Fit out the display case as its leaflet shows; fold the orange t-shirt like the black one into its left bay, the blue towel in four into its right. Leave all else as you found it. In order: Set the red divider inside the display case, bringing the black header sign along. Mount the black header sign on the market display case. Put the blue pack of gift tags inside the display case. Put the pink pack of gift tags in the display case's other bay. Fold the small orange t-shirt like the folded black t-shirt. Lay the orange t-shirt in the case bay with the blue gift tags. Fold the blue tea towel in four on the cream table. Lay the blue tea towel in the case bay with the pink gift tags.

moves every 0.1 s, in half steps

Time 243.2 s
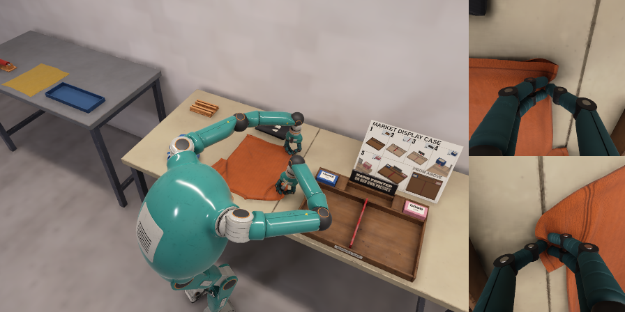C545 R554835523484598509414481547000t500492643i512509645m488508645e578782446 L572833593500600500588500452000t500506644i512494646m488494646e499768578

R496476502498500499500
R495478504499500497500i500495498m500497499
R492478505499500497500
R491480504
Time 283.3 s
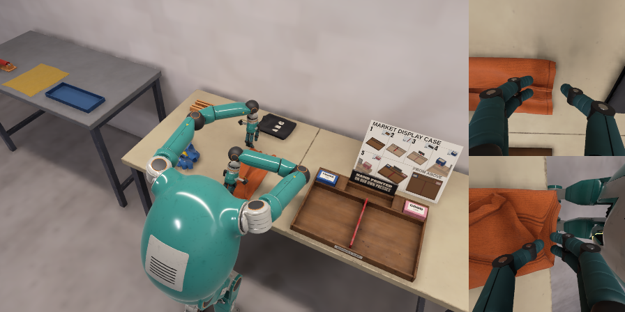C545 R488828512485595473455469416017t500483645i512517647m488517647e565784503 L518821600506600497548500588043t500531646i512471647m488470647e447761571

R528472528509500495500t500482500i500517500m500517500 L500504500
R539474540511500496500 L503504501
R551476549512500497500 L503504501
R562478559511500498500 L500504500
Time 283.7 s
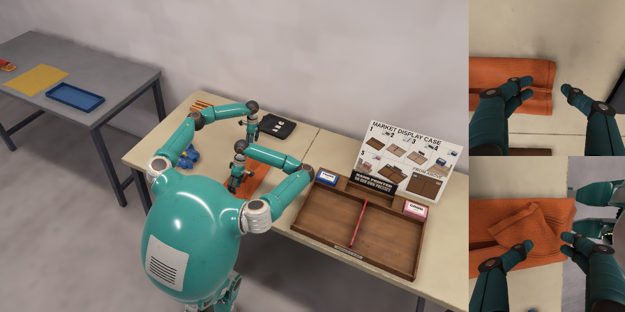C545 R497823521487597481454477414043t500469645i512530647m488530647e569779501 L519821600507600497548500588043t500531645i512471647m488470647e447761571

R569480567510500497500 L500504500
R573482571511500496500 L501504502
R573484574511500496500e517476486 L503504501
R570488573511502496500 L502504499
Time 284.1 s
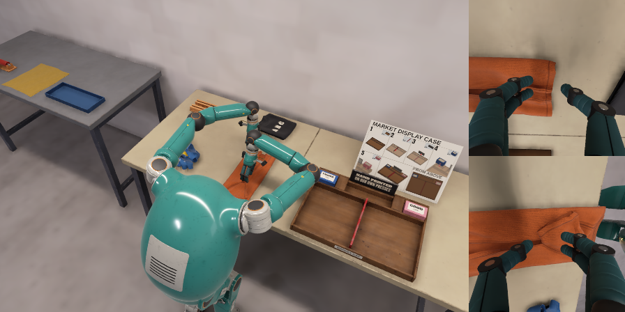C545 R512819537489599488453485413044t500469645i512530647m488530647e574774497 L519822600506600497548500588043t500531645i512471647m488470647e447762571

R564492571511502496500 L502504499
R556496569511500496500 L501504502
R550500566510500497500 L501506502
R546504564 L500508500
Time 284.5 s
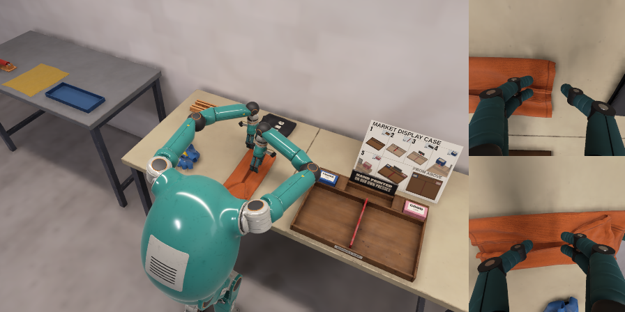C545 R524818552491599495453492412044t500469645i512530647m488530647e574773497 L519823600507600497548500588043t500531645i512471647m488470647e448763571

R542508561505500497500 L502508499
R542510561505500497500 L500508500
R542512561505500497500 L501508502
R540516562e478496517 L501508502
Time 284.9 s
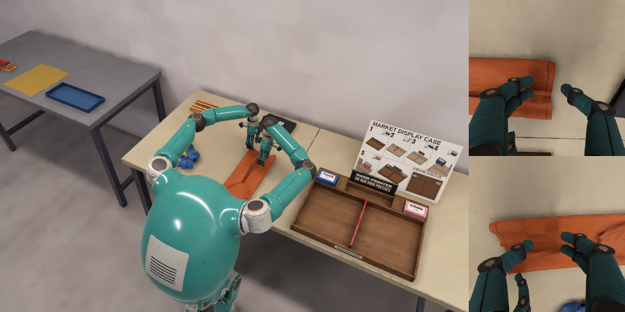C545 R533821566492600498453495412044t500469645i512530647m488530647e570773501 L519825600507600497548500588043t500531645i512471647m488470647e448763571

R539518560505500497500 L502508499
R538520561505500497500 L502508499
R537524560506500499500 L500510500
R535526561 L500510500
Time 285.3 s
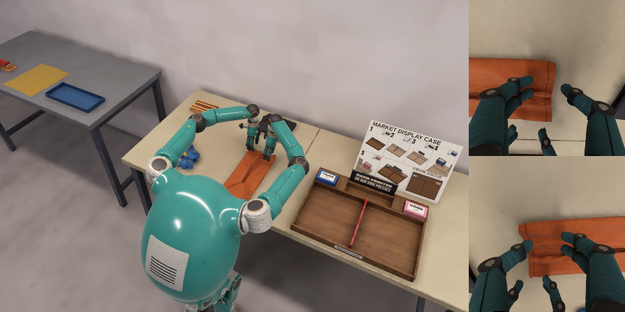C545 R542825580493600501453498412044t500469645i512530647m488530647e563773506 L520827600506600497548500588043t500531645i512471647m488470647e448764571

R531526558505500497500 L502510499
R518518536
hold
hold
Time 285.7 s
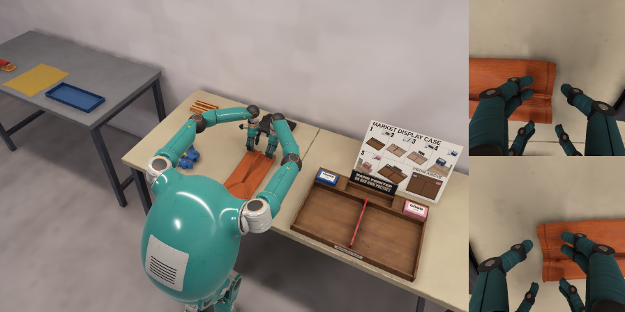C545 R545828586494600503453500412044t500469645i512530647m488530647e556774511 L520828600506600497548500588043t500531645i512471647m488470647e449765571

hold
R498512508494502501500 L504512507495500507500
R496522516488502503500 L507522508491500512500
R495524515485500502500 L506526503490502510500
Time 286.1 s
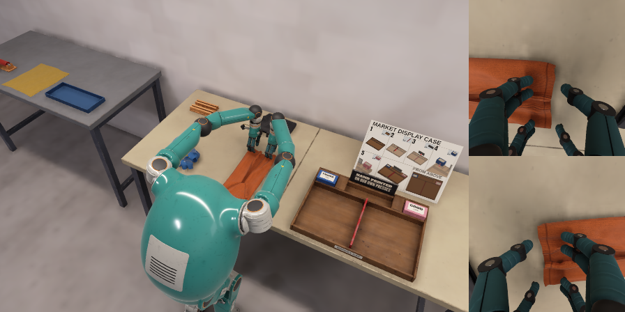C545 R544831588493600498452495412044t500469645i512530647m488530647e549774514 L521830601502600493548505588043t500531645i512471647m488470647e455768568

R499518505489500502500 L502520503493502508500
R500516500 L500518500
R503514501 L502516499
R501514502499500498500 L500514500
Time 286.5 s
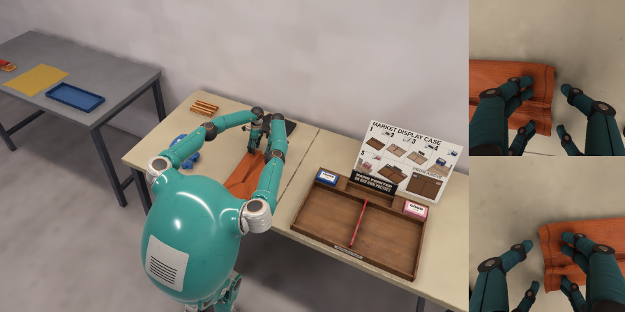C545 R544835588492599494452490413044t500469645i512530647m488530647e539774518 L521835601498599490548510587043t500531645i512471647m488470647e461771563

R498514501 L498514501
R498512501 L498512501
R502510499 L502508499
hold
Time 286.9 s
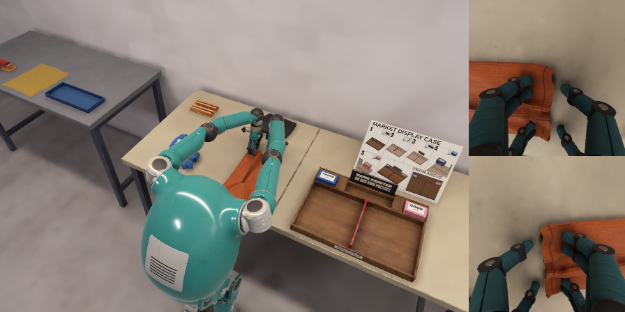C545 R544837589492599493452490413043t500469645i512530647m488530647e535775519 L521837601498599490548510587043t500531645i512471647m488470647e461772563

hold
R501504497 L500504500498500501500i500501500m500501500
R500504496498502501500t500503500i500497500m500497500 L499504498t500496499i500504499m500504499
R499504494t500507499i500494499m500494499 L498504497497500502500t500493499i500506499m500506499
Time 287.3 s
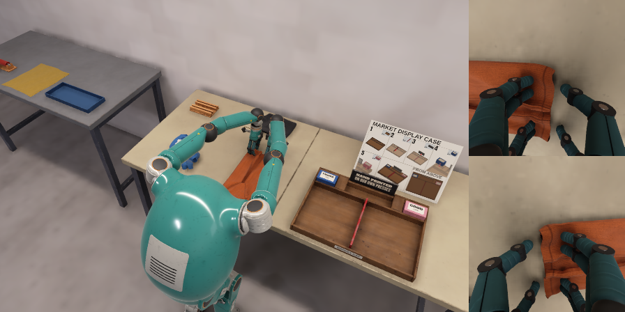C545 R544837588493599493452491413043t500469645i512529647m488529647e537776519 L521837601498599490548510587042t500530645i512471647m488471647e462772563

R497504495497500502500t500506499i500495499m500495499 L497504495t500494499i500505499m500505499
Rt500508499i500494499m500494499 L497502495t500493499i500506499m500506499
R495504496497500502500t500504500 L497502495497500502500
R497502495497500502500t500506499i500495499m500495499 L497502495t500494499i500506499m500506499
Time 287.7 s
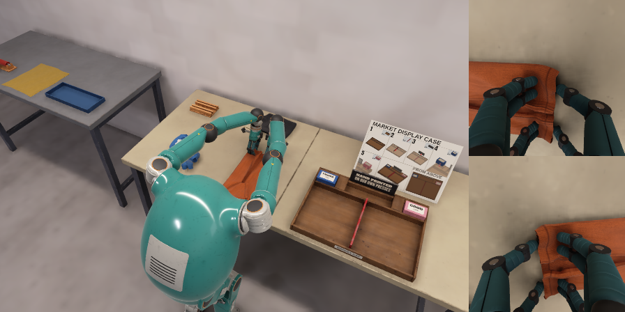C545 R543837587492599491452488413028t500477644i512523646m488523646e536776519 L520837600497599487548513587026t500522644i512478645m488478646e462773563

R497502495497500502500t500506499i500495499m500495499 L500500496497500502500t500495499i500505499m500505499
R497502495497500502500t500506499i500495499m500495499 L498500497t500495499i500505499m500505499
R497502495497500502500i500496500m500496500 L498500497497500502500t500496500i500504500
R498500492497500502500t500503500i500496500m500496500 L496500498t500497500i500503500m500503500
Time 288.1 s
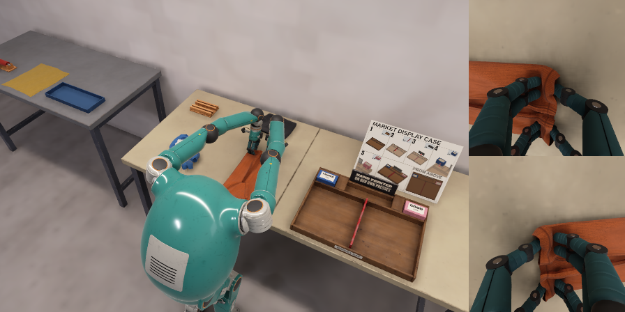C545 R543837586490599489452486413018t500483643i512518645m488518645e534775520 L520837599496599486548515587017t500517643i512483645m488483645e463773562

R498500492497500502500t500503500i500496500m500496500e489500504 L500500496497500502500t500497500i500503500m500503500
Rt500503500i500496500m500496500 L498500497497500502500t500497500i500503500m500504500
Rt500503500 L498502497497500502500t500497500i500503500
Rt500503500i500497500m500497500e515504498 L496502498497500502500t500497500i500503500m500503500
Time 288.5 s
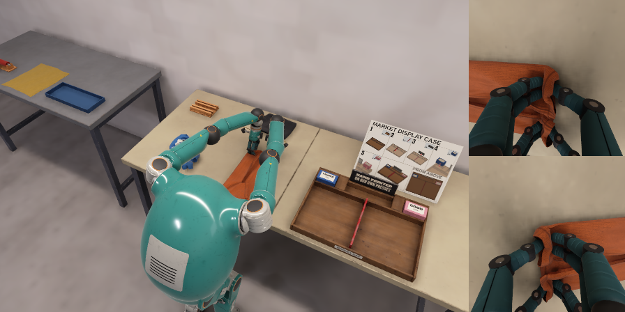C545 R543837586490599488453484413010t500487643i512514645m488514645e533775520 L519837598494598483548518586009t500513643i512487645m488487645e465774560

R498502497t500504499i500497499m500497499e533506493 L498500497t500497500i500503500m500503500
R496502493i500496499m500496499e550506487 L498500492t500497499i500503499
R494502490t500503499e555508484 L494502490t500497499i500504499m500503499
R495504491498500501500i500497500e532508488 L493504492t500497499m500503499
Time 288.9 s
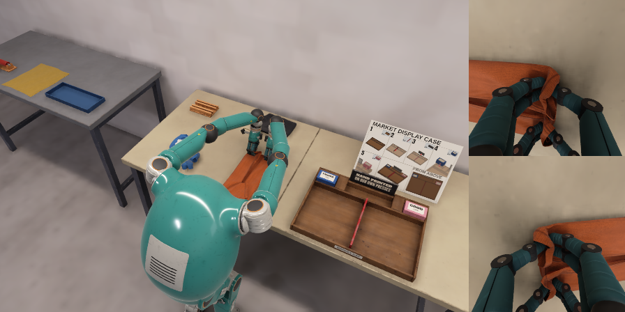C545 R542837584490599488453484413004t500489643i512511644m488511644e542777517 L518837596494598482548518586004t500511643i512490644m488489644e462773562

R498500497t500502500m500498500
Li500502500m500502500
Ri500498500m500498500 Lt500497499m500502500
Rt500503500m500497500
Rt500503499 Li500502500m500502500
Rt500504499i500497499
Rm500496499 Lt500497499
Li500503499m500503499
R500500500t500504499 L500498500
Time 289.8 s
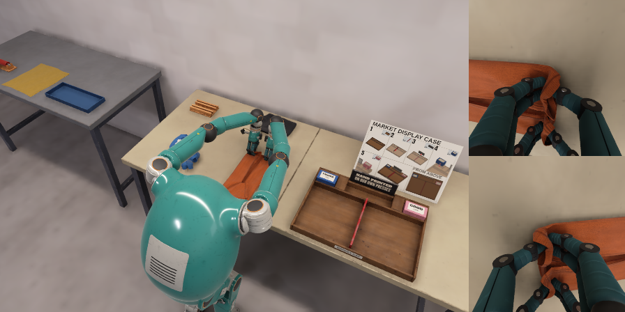C545 R542837584489599487453484413002t500490643i512509645m488510645e543777517 L518837596494598482548518586002t500510643i512491645m488491645e461773564

R498486497503500498500 L498484497505500497500t500496499
R496470493510500497500i500497500 L496468493510500494500
R493460492511500496500m500496499 L495458491514500492500
R491460489510500494500t500504498i500496499 L495458487511498491500
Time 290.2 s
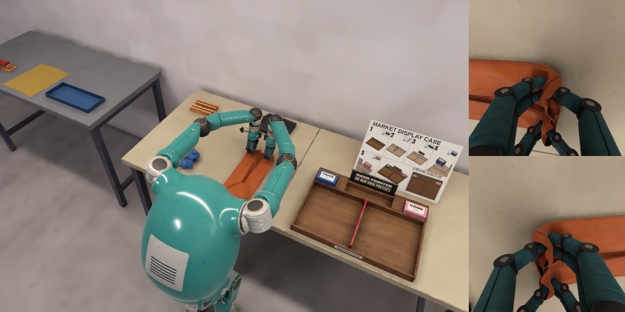C545 R541832582492599493452490413001t500491644i512509645m488510645e552775513 L518831595497599489548511587002t500510643i512491645m488491645e452767569

R492462486512500493500m500495499 L492462486511498491500
R492462486513500495500 L492464486514500492500
R491462484515500494500 L491462484514500492500
R490464483514502492500 L490464483514500492500
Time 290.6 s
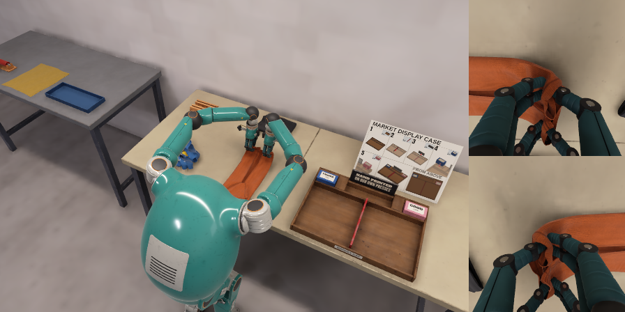C545 R539824580496600501452499412001t500491643i512508645m488509646e562772507 L516824592503600498548500588002t500510643i512491645m488491645e442760573

R489466481514502492500 L489464481513500490500
R487464482515500494500 L488466479514500492500
R488464479515500494500 L488464479514500492500i500503499
R487466477514500492500 L487466477514500492500
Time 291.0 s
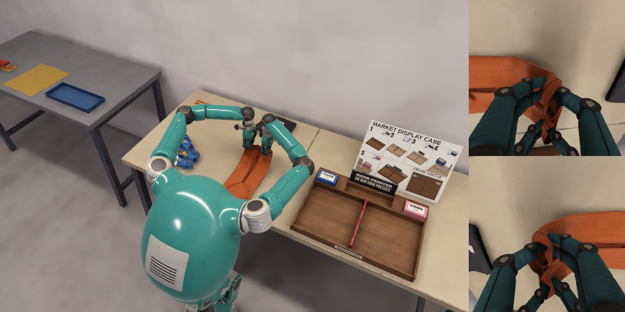C545 R537816575503599514452514414001t500491643i512508645m488509646e569770502 L514815588510599510547486587002t500510643i512491645m488491645e434754575

R487468477514500492500t500505498e520478482 L486468476514498492500
R487470477512500493500 L486470476512498493500
R494480485507500496500 L491482484507500496500
Lm500503499
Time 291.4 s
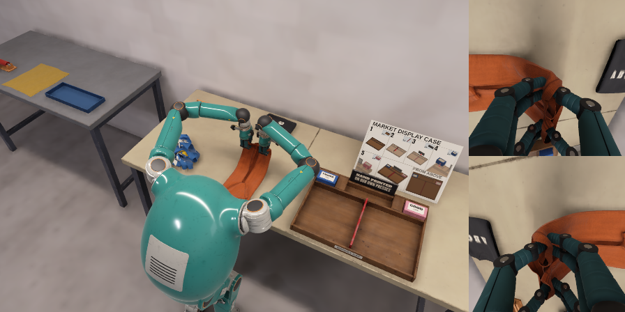C545 R535810571508597523453524415000t500491644i512508645m488509646e572766499 L511809583515597519546476586002t500510644i512491645m488491645e429749575

hold
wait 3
L500500500
hold
B499500500
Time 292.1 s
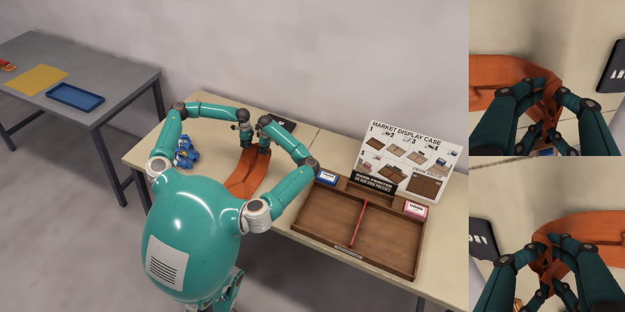C545 R535810571508597523453524415000t500491644i512508645m488509646e572766499 L511809583514597519546476586002t500510644i512491645m488492645e429749575

B491500500
R499500498 B479500500
R496496493502500499500 L497496495502500499500 B465500500
B454500499
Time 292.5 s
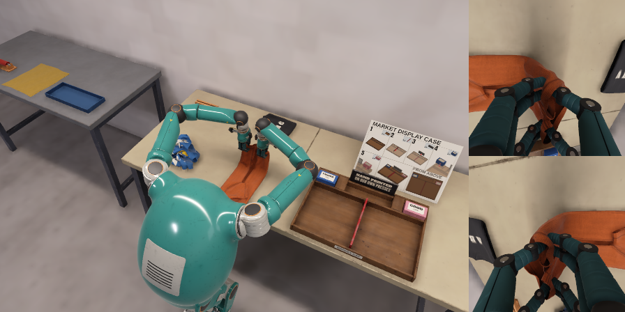C545 R531810564508597522453524415000t500491644i512508645m488509646e568766491 L508810577514597519546476586001t500510644i512491645m488492645e425749568

R498496497 B445500499
B440500500
B438500500
B439500500
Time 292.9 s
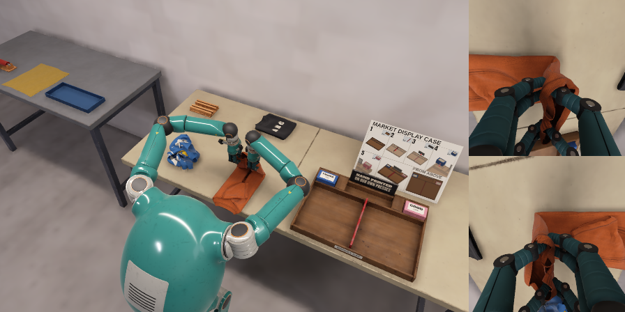C545 R518809541508597523453524415000t500491643i512508645m488509646e556766469 L495809554515597520546476585001t500510644i512491645m488492645e412749546

B442500499
B449500500
R501502502 B458500500
B470500500
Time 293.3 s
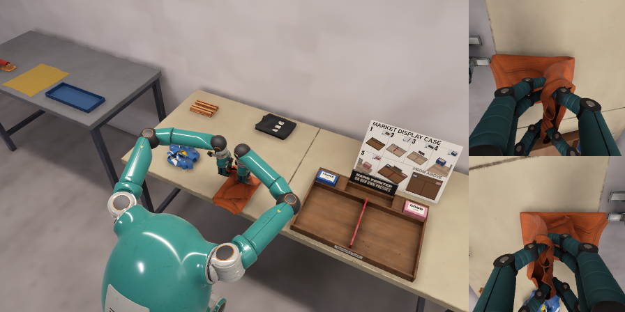C545 R507809521509597523453525415000t500491643i512508645m488509646e545766449 L484809534515597520546475585001t500510644i512491645m488492645e401749526

B483500500
hold
hold
hold
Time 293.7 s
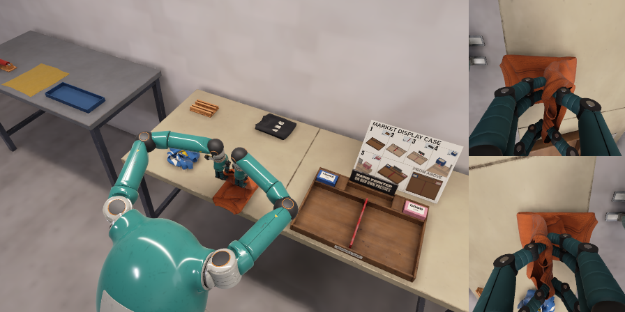C545 R505810518508597523452524415000t500491643i512508645m488509646e543766446 L482809531515597520546476585001t500510644i512491645m488492645e399749522

hold
hold
hold
hold
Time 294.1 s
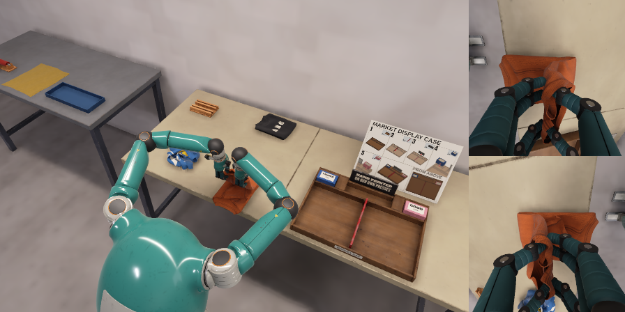C545 R505810518508597523452524415000t500491643i512508645m488509646e543766446 L482809531515597520546476585001t500510644i512491645m488492645e399749523

hold
hold
hold
R495510491507500496500 L495512491507500496500
R487522482514500492500 L490522483514500492500
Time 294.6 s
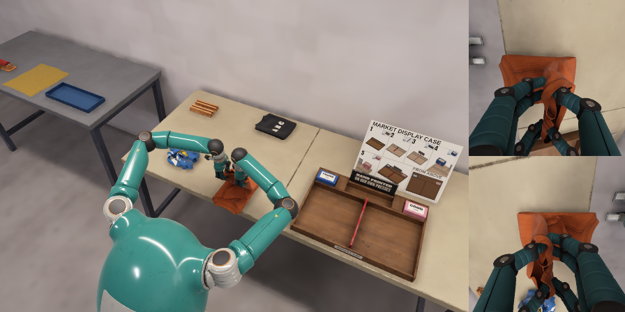C545 R505810517510596525453526416000t500491643i512508645m488509646e543766445 L482810530516596522546474585001t500510644i512491645m488492645e399749523

R485526479516500491500 L486526480516500491500
R488524479516500491500 L487524482516498491500
R488526479517500490500 L489528481516498491500
R487526478517500490500 L488526479516500491500
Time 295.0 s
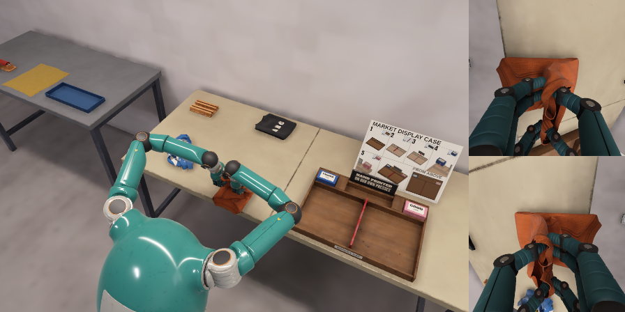C545 R502815514515592535455538419000t500491643i512508645m488509646e546769442 L479815527521592532543462582001t500510644i512491645m488492645e395750523

R487526478516502491500i500497499 L488526479516500491500
R488524479514502492500 L488526479516500491500
R488528479514500492500 L488526479516500491500
R488526479516500491500i500497499 L488526479516500491500
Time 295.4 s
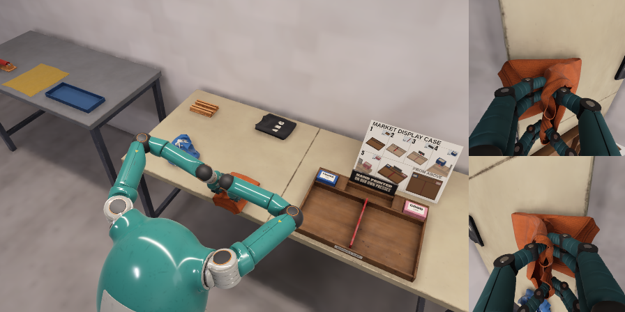C545 R500821509522586545457550425000t500491643i512508645m488509646e548773440 L477821522527586543540450576001t500510644i512491645m488492645e394753524

R488526479516500491500 L490528478516498491500
R488528479516500491500 L489528481516498491500e516518500
R489530481517500490500 L490528483518500492500e519518501
R490530483519502489500 L491528484520500491500
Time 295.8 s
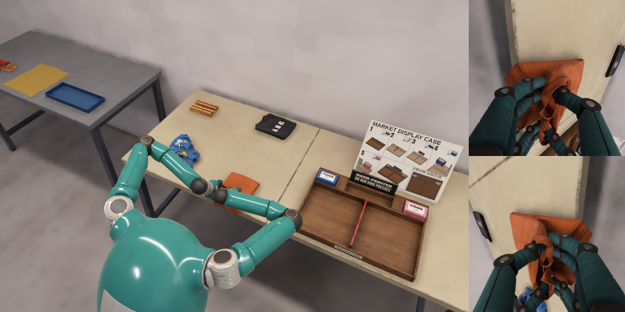C545 R497827504528577557461564433000t500491643i512508645m488509646e548779440 L475827518533577555535436569001t500510644i512491645m488492645e397757525

R490528483521502488500 L492530486519498489500
R491526484519500489500 L494528485518500487500
R494520490510500494500 L495518491512500493500
L498506497
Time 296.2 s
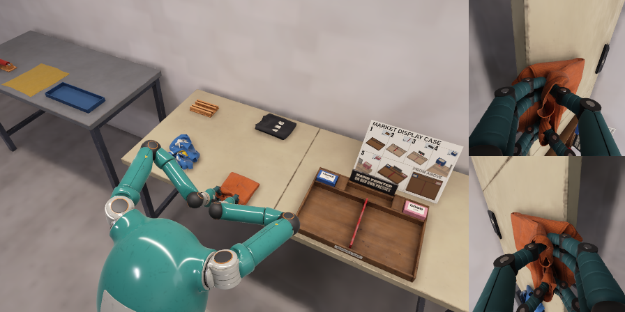C545 R496832502534567566466574442000t500491643i512507645m488509646e546785441 L473833515538567564530426560001t500510644i512491645m488492645e401764525

hold
R500500500500500500500
hold
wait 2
R497502495 L497500495
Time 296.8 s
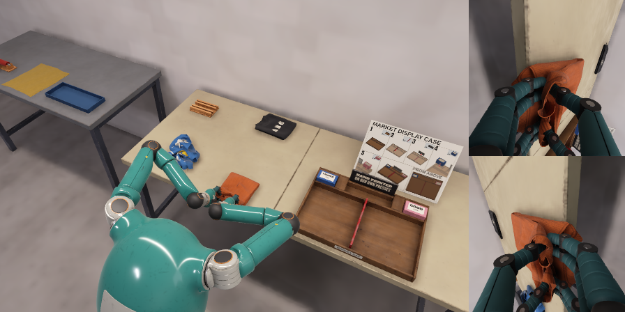C545 R496832502534567566466574442000t500491643i512507645m488509646e546785441 L473833515538567564530426560001t500510644i512491645m488492645e402764525

R495502491 L495502491
R494502490 L494502490
R495502491503498501500 L494502490
R497502495 L498502492
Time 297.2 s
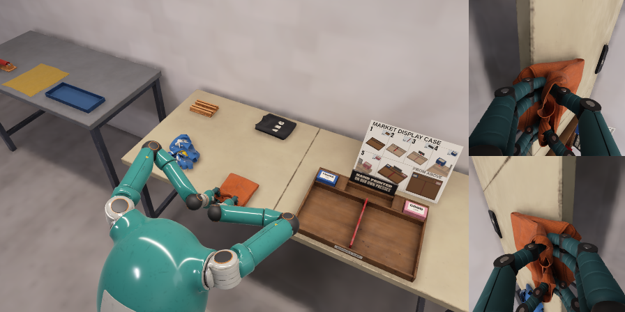C545 R495833500533567567466574443000t500491643i512507645m488509646e546786441 L472833513538567564530426560001t500510644i512491645m488492645e402765525

R499500498500500500500
R499500498 L500500500
hold
R500500500
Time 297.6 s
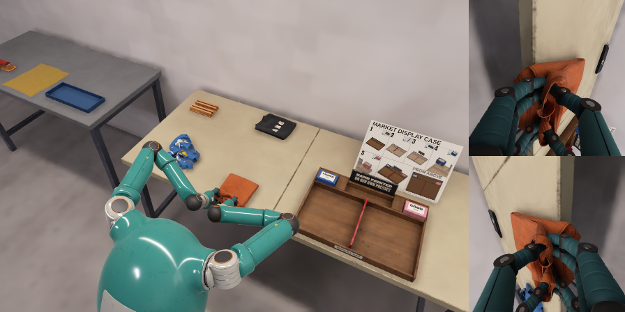C545 R495833499533567567466574443000t500491643i512507645m488509646e546786441 L472833513538567564530426560001t500510644i512491645m488492645e402765524

hold
R501498502t500501500i500501500m500499499 L501498502t500499499i500500501m500499500
R502496503t500494501i500507501m500506500 L502496503t500505501i500494501m500493501
R502496503t500489502i500511502m500510501 L502494503t500510502i500490502m500489502
R502496503t500488502i500511502m500510501 L502494503t500510502i500490501m500490502
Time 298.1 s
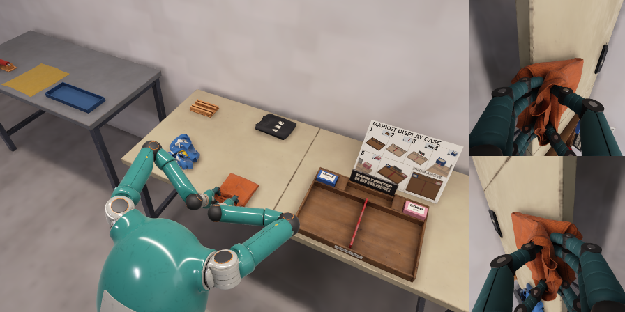C545 R495832500533567567466574443014t500484645i512515646m488515646e546785441 L473832514538567564530426560015t500516645i512485646m488485646e402765525

R502494503t500493501i500507501 L502496503
R503494505 L500496504499500498500
R503496505 L499494503m500499500
R502496503500502500500 L501496502
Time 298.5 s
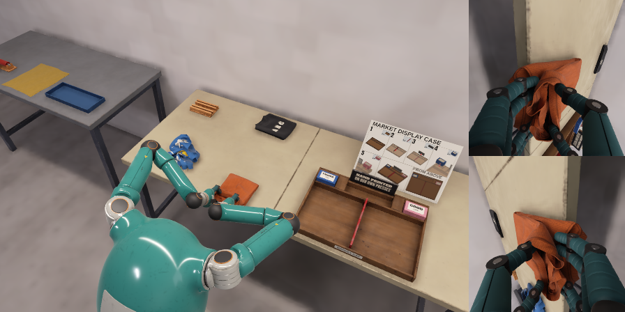C545 R495831501533567567466574443023t500479646i512520647m488520647e546785441 L473831514538567564529426560024t500521646i512480647m488480647e401764525

L501498502
L501498502
hold
hold
hold
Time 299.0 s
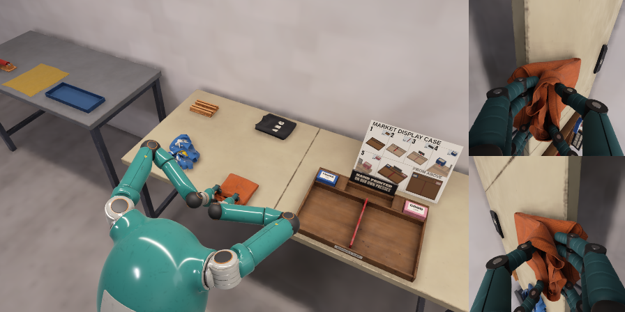C545 R495831501534567566465574443023t500479646i512520647m488520647e546785441 L473831515538567564529426560024t500521646i512480647m488480647e401764525

R495500491t500499500i500501500m500501500 L495502491t500501500i500499500m500498500e505494497
R490500483t500496500i500504500m500504500 L490502483t500504500i500496500m500496500
R488502479502500499500t500496500 L488502479502500499500
R487504478 L487504478
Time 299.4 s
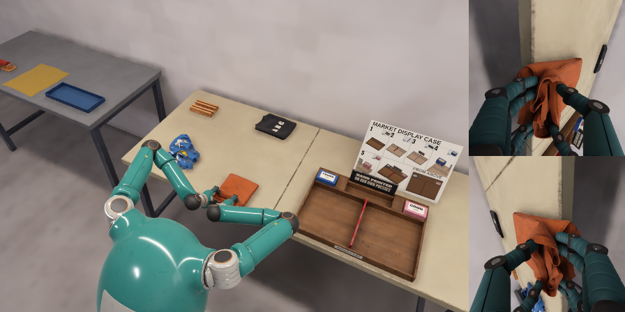C545 R494831498534566567465575443029t500477646i512522647m488522647e545785441 L471831512538566564529425560029t500524646i512477647m488477647e402764524

R488500479 L490500478503500501500
R488500479502498499500 L490500478
R490502478 L488502479502500499500
R488502479502500499500 L488502479
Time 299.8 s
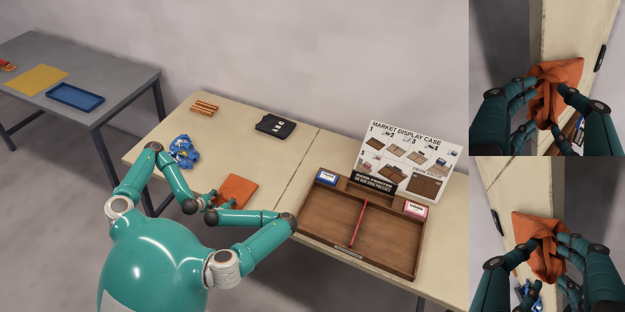C545 R492831494534565568466576444031t500475646i512524647m488524647e544786442 L469831507538566565529425559031t500525646i512476647m488477647e404766524

R488500479 L488502479502500499500
R489500481 L489500481
R493500488501500497500 L495500487
hold
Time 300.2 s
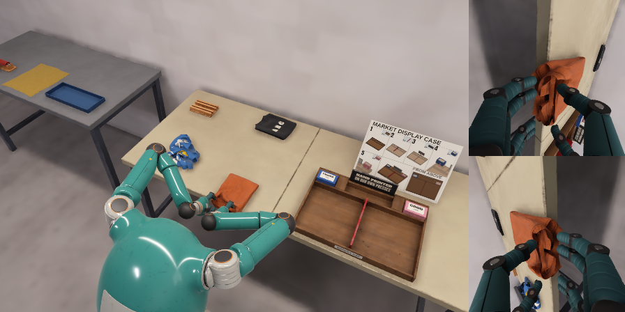C545 R489831489535564568467576445031t500475646i512524647m488524647e542788443 L467831503539565566529424558032t500525646i512476647m488477647e406768523

R500500500500500500500
hold
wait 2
Lm500499500
R500502500t500491500i500509500m500509500 L498502501t500509500i500491500m500491500e502496499
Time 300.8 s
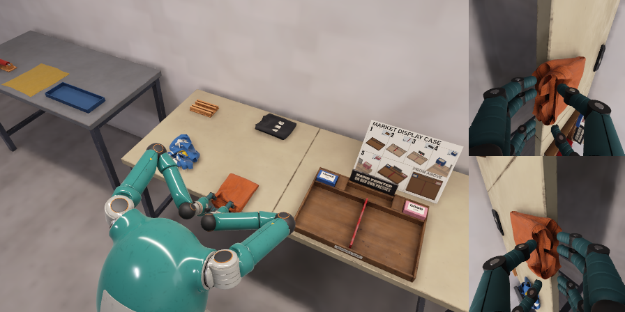C545 R489831489535564568467576444031t500475646i512524647m488524647e542788443 L467832503539565566529424558032t500525646i512476647m488476647e407768523

R500504500t500483500i500517500m500517500 L500504500t500517500i500483500m500483500e505498497
R500506500t500484500m500516500 L500504500
L500504500502500499500
R500504500 L498506501
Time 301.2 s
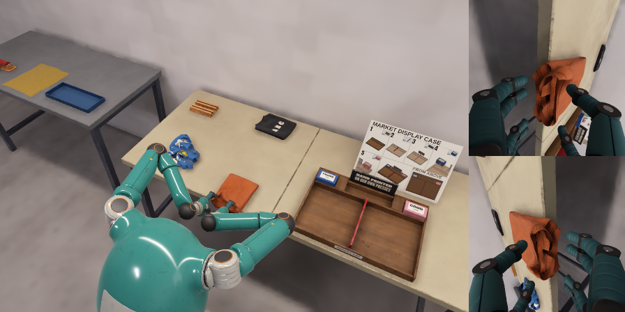C545 R489832489535564568467576445063t500459646i512539647m488539647e542789443 L467832503539564566529423558063t500541646i512461647m488461647e407768523

R500506500 L500506500
R500506500 L500504500m500499500
R500504500 L500504500
R500504500 L500504500
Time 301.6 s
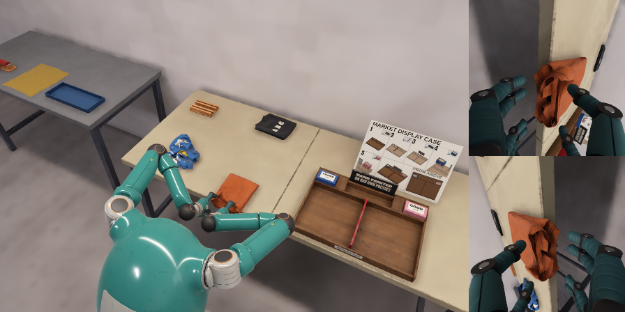C545 R489833489535564568467576444065t500458646i512540647m488541647e542789443 L467833503539564566529423557065t500542646i512460647m488460647e407769523

R501504502 L500504500
R501504502501500502500 L500504500
R501504502 L500506500
R500504500 L502506499
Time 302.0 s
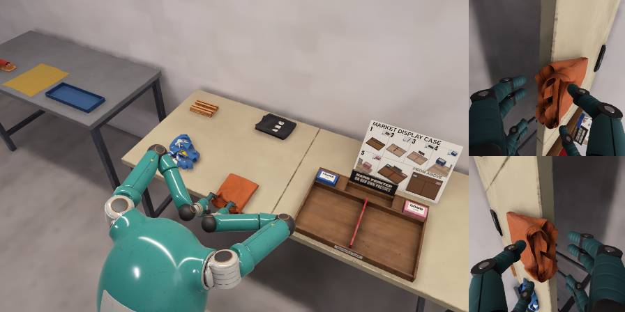C545 R489834490534565568466576445065t500458646i512540647m488541647e543790443 L467834503539564566529423557065t500542646i512459647m488460647e407769523

R500506500t500496500i500505500m500504500 L500504500t500504500i500496500m500496500
R501506502t500489500i500512500m500512500 L501504502t500512500i500488500m500488500
R501506502m500511500 L501506502
R501506502 L501508502
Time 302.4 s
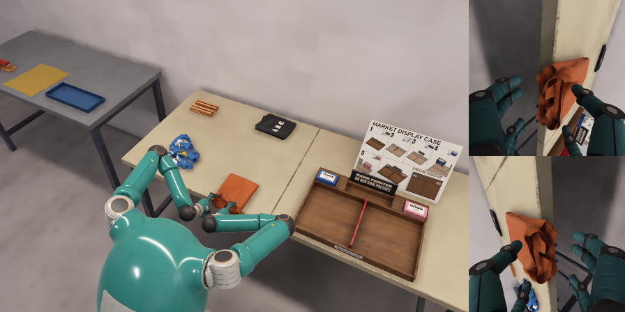C545 R490836490534564568466576445083t500450646i512549647m488549647e543790442 L467835503539564566529423557083t500551646i512451647m488451647e407770523

R502506503 L502506503
R503506505 L503506505
R503506505 L503506505
R503504505 L503504505
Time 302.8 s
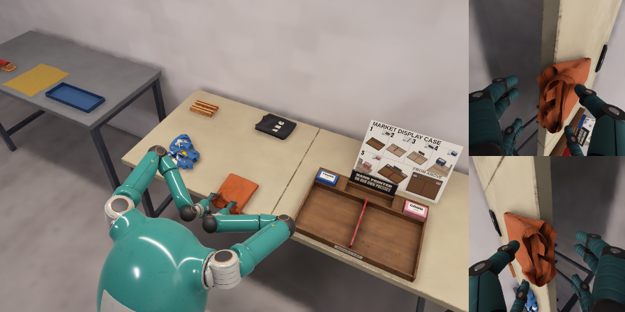C545 R490837491534565568466576445087t500447646i512552647m488552647e543791442 L467837504539564566529423557088t500553646i512448647m488448647e407771523

R504504507 L504502507
R505502509 L505502509
R506502510 L507502512502500499500
R508502514502500499500 L507502517
